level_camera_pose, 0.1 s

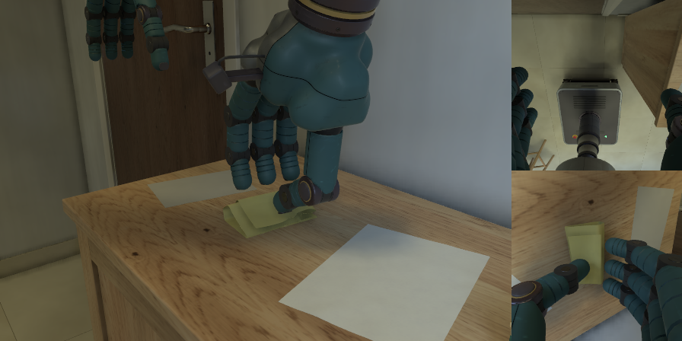R 25 225 586, -20 90 40, -42 -45 79, 23, tips 0 -26 231, 37 25 234, 0 25 234, -37 23 234. L -249 93 985, 0 100 0, 61 0 -80, 202, tips 0 120 232, 37 -117 234, 0 -117 234, -37 -117 234. Camera 279, -1 34 94, 100 2 0
R506556396480590540458455579023t500500500i500500500m500500500r500500500 L438523496500600500561500420202t500500500i500500500m500500500r500500500

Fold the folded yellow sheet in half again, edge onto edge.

R506560396484594531456465583015t500504500i500496500m500495500r500496500
